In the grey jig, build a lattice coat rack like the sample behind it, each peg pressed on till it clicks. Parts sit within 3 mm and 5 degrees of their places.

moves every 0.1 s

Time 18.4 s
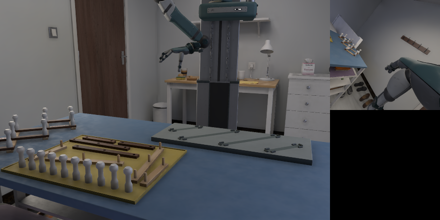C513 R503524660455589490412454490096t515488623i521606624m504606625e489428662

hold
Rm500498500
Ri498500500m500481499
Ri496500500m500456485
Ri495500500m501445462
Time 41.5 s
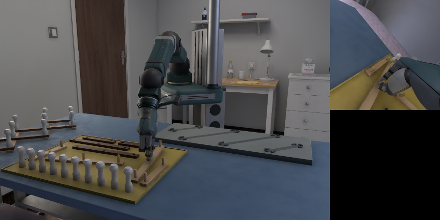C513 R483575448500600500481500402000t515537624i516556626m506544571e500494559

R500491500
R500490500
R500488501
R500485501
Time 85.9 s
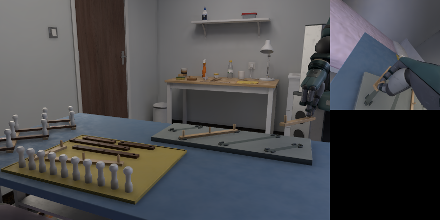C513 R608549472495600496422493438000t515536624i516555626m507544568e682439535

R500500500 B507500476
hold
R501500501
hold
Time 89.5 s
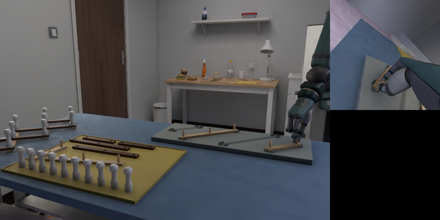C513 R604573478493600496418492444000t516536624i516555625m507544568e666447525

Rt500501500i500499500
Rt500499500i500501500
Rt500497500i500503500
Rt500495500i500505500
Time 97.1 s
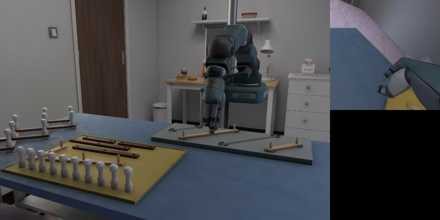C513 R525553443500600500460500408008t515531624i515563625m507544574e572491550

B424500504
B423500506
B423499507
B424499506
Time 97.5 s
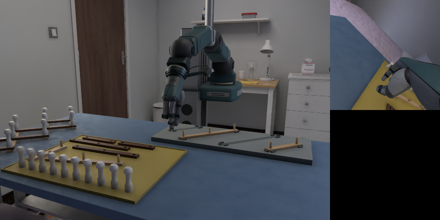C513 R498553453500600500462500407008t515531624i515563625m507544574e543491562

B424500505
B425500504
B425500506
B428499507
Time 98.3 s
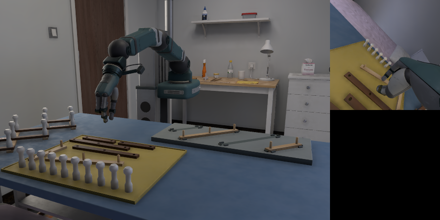C513 R447553472500600500465500406008t515531624i515563625m507544574e488491582

B441500505
B446500504
B450500505
B454500504
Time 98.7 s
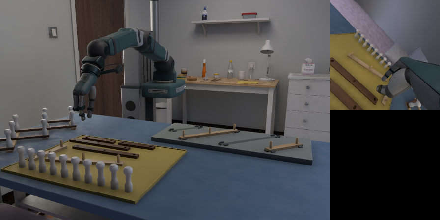C513 R428553479500600500466500406008t515531624i515563625m507544574e467491589

B458500504
B464500503
B469500503
B474500502
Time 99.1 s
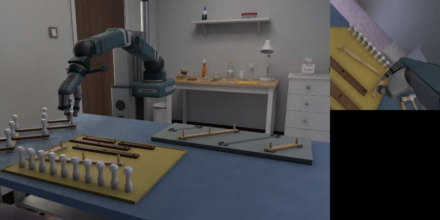C513 R416553483500600500467500406008t515531624i515563625m507544574e453491594

B479500502
B485500501
B491500501
hold
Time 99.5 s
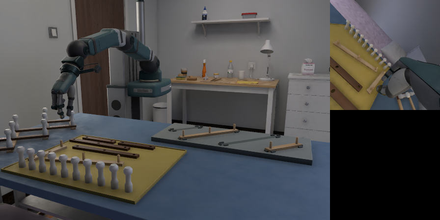C513 R410553484500600500467500406008t515531624i515563625m507544574e446491596

hold
hold
B496500498
B487500494
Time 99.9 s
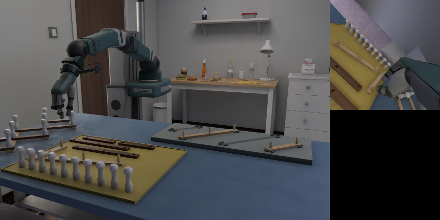C513 R409553485500600500466500406008t515531624i515563625m507544574e446491596

B480500491
B482500491
hold
hold
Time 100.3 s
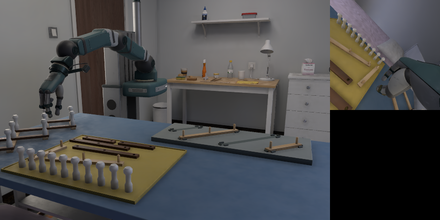C513 R400553488500600500465500407008t515531624i515563625m507544574e438491598

hold
hold
hold
hold
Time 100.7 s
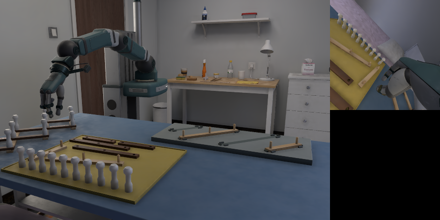C513 R400553487500600500465500406008t515531624i515563625m507544574e438491598

hold
hold
R507503493500499500500
R514508487500497500500
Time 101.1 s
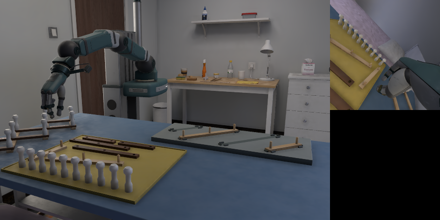C513 R402553486500600500466500406008t515531624i515563625m507544574e438492598

R515520485
R512529488500498500500
R507532493
R503529497
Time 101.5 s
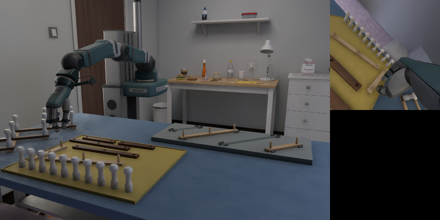C513 R406565481500600500468500405008t515531624i515563625m507544574e440503594

R501521500
R500514500
R500506500
hold
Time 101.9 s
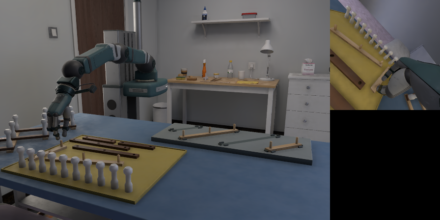C513 R406570481500600500468500405008t515531624i515563625m507544574e440505593

hold
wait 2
R499500500
R499501500
R499501500
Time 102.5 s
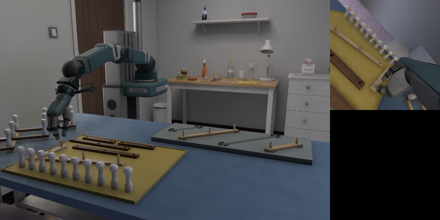C513 R406570481500600500468500405008t515531624i515563625m507544574e440505593

hold
hold
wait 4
R499500499
hold
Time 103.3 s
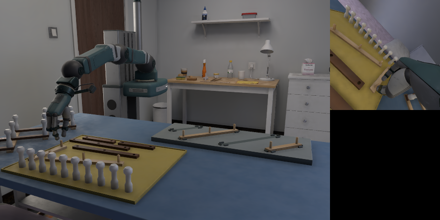C513 R406570481500600500468500405008t515531624i515563625m507544574e440506593

hold
hold
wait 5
R501500501
hold
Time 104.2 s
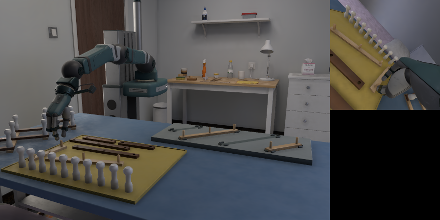C513 R406570481500600500468500405008t515531624i515563625m507544574e439506593

hold
hold
R499501500
hold
hold
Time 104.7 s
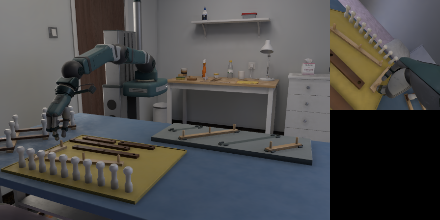C513 R406571481500600500468500405008t515531624i515563625m507544574e439506593

hold
R500505500
R500511500
R500513499
R501511500
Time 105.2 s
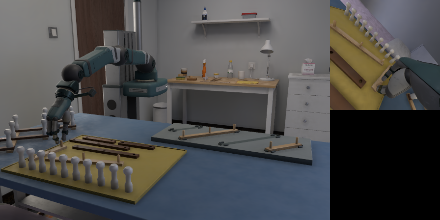C513 R406574481500600500468500405008t515531624i515563625m507544574e439508593

R501509500
R500505500
R500503500
hold
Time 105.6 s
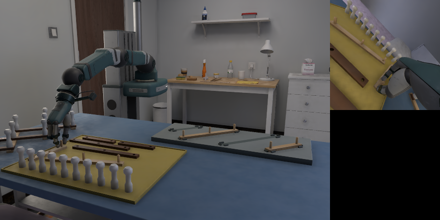C513 R406577481500600500468500405008t515531624i515563625m507544574e439510592

Rt499504500i500495500
hold
Rt500504500i501495500
Rt500504500i500494500
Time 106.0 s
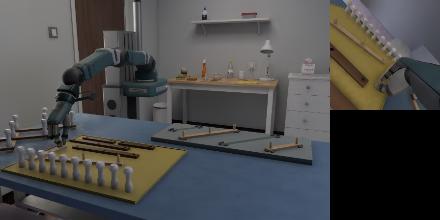C513 R406577481500600500468500405001t515535624i516558626m507544574e439509592

Rt500504500i500495500
Rt500504500i501494499
Rt501503499i501496498m500500499
Ri501496498m500500497
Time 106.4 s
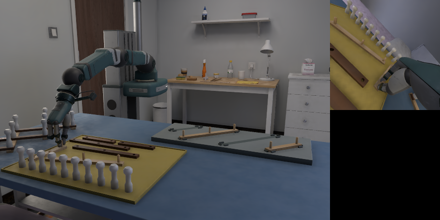C513 R406577481500600500468500405000t515536625i516555626m507544574e439509592

hold
R500498500m500500497
R500496500m500500497
R500493500
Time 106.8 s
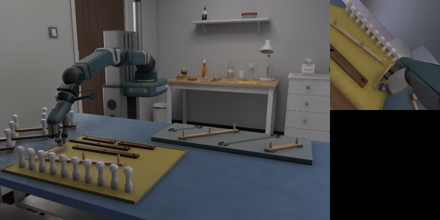C513 R406576481500600500468500405000t515536624i516555625m507544570e439509593

R500491500
R500489500
R500488501
R500485501
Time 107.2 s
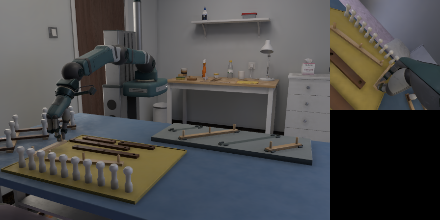C513 R406571481500600500468500405000t515536624i516555625m507544569e439507593

R500482500
R500482500
R500484500
R500486500
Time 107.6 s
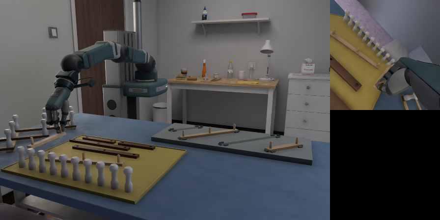C513 R406564481500600500468500405000t515536624i516555625m507544569e440504593

R500490500
hold
hold
hold
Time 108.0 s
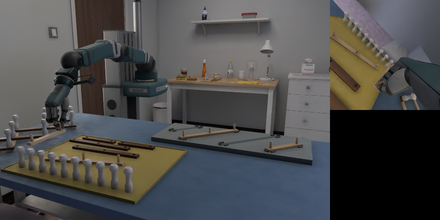C513 R406562481500600500468500405000t515536624i516555625m507544569e440504593

R500491500
R500482501
R499474507
R497474516500501500500
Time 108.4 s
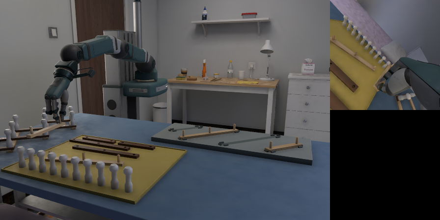C513 R405555483500600500468500405000t515536624i516555625m507544569e440499595

R495478529499502500500
R494486542499502501500
R494492551500502501500
R494497555500503501500
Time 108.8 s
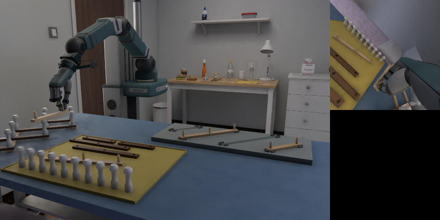C513 R403549501498600498465498406000t515536624i516555625m507544569e441474607

R496501555500503500500
R497502556501503500500
R498501556501503501500
R499501556501503501500
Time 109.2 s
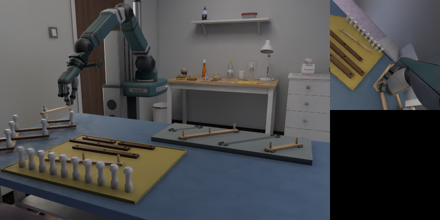C513 R402549524497600497461496408000t515536624i516555625m507544569e443457622

R500501555501503501500
R502501555501503501500
R503501551501503501500
R503501546501503500500
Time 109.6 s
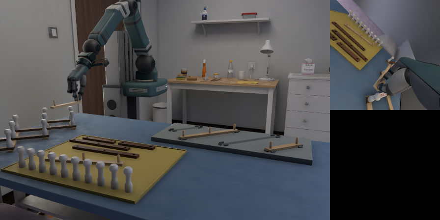C513 R403549545495600497457495410000t515536624i516555625m507544569e447447636

R503501538501503500500
R503501531
R503501523501501501500
R501501516
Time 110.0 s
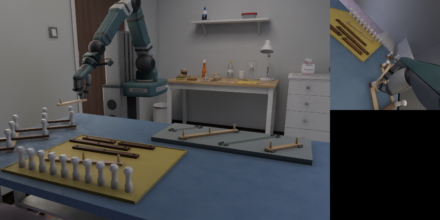C513 R405549557495600497455495411000t515536624i516555625m507544569e451442645

R500500509500501500500
hold
hold
hold
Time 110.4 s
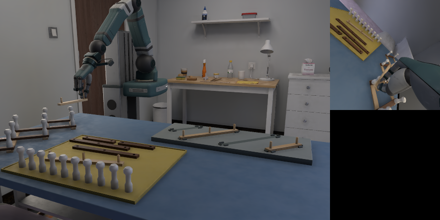C513 R405549559495600497454495411000t515536624i516555625m507544569e451442646

R500500500 B502500500
B507500499
B515500499
B524500499
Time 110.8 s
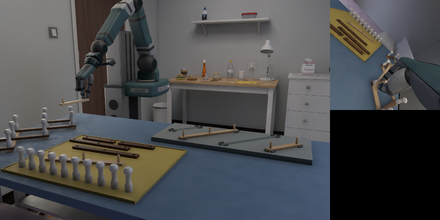C513 R408550558495600497454495412000t515536624i516555625m507544569e454442646

B532500499
B540500498
B547500498
B553500497
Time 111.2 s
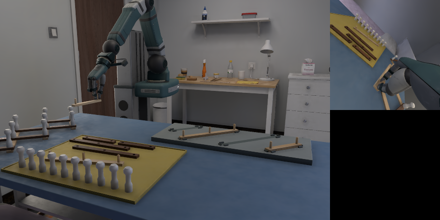C513 R424549552495600497453495412000t515536624i516555625m507544569e469442640

B559500496
B563500495
B567500495
B570500495
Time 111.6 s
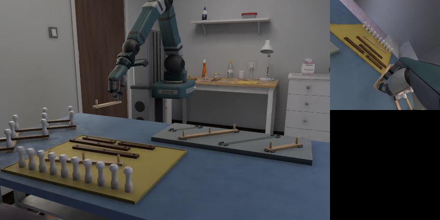C513 R448549544495600498452495412000t515536624i516555625m507544569e493442631

B573500494
B573500494
B573500494
B572500494
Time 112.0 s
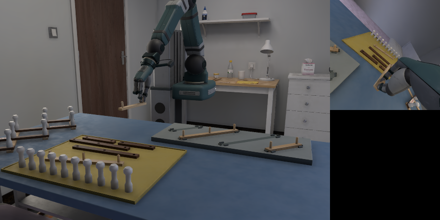C513 R475549534495600498451495413000t515536624i516555625m507544569e521442621

B569499494
B566499494
B561500496
B556500498
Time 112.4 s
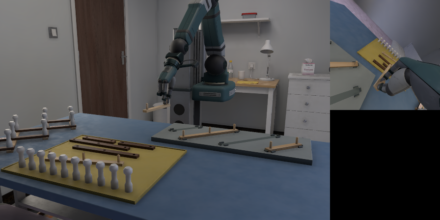C513 R498549524495600498449495414000t515536624i516555625m507544569e547442610

B550500497
B543500496
B536500497
B528500497
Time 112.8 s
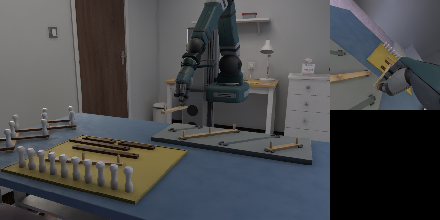C513 R513549518495600498448495414000t515536624i516555625m507544569e564442603

B519500498
B511500499
B506500497
B512500487
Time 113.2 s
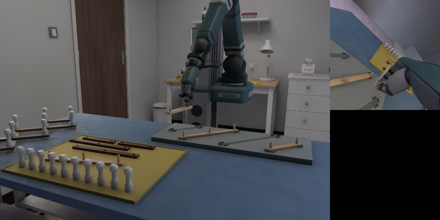C513 R517549517495600498448495415000t515536624i516555625m507544569e569442601

B524499472
B539498456
R501500499 B550497445
B558497437
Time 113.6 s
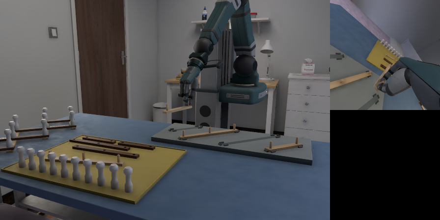C513 R516549518494600499437495423000t515536624i516555625m507544569e578442595

R500500500 B562496433
B563496431
B560496434
B553497442
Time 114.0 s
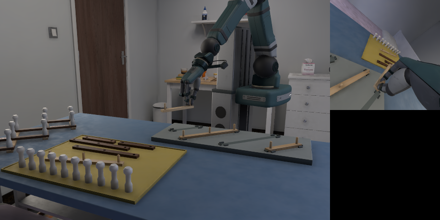C513 R518549519494600500423495437000t515536624i516555625m507544569e594442582

B543498453
B531499466
B517499481
R499500501
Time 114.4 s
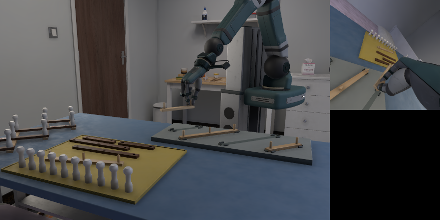C513 R519549519494600500417495444000t515536624i516555625m507544569e601442574

R500500500
hold
hold
hold
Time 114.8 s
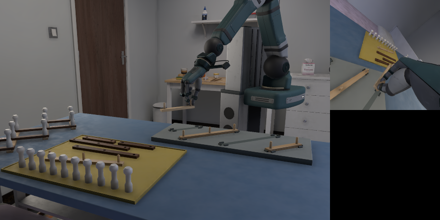C513 R519550519494600500418495444000t515536624i516555625m507544569e601442574

hold
R504500507500501500500 B500500500
R508501515500502500500
R512503522500502501500
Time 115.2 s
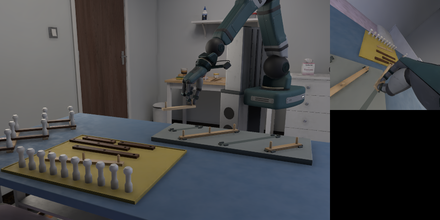C513 R521550523494600500417495445000t515536624i516555625m507544569e603441575

R514507526500503501500
R515516528500504501500
R515524527
R511531520501502500500
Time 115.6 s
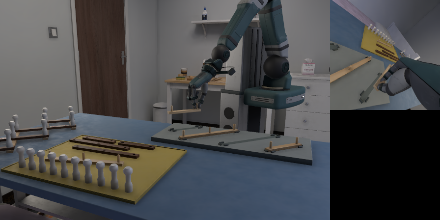C513 R527557534493600501414494449000t515536624i516555625m507544569e605440579

R506533511
R502530504
R500524502
R500516501
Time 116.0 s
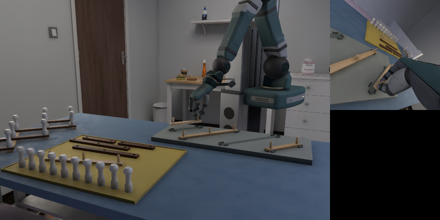C513 R528569535493600501414494449000t515536624i516555625m507544569e597443575

R500510500
R500505500
hold
hold
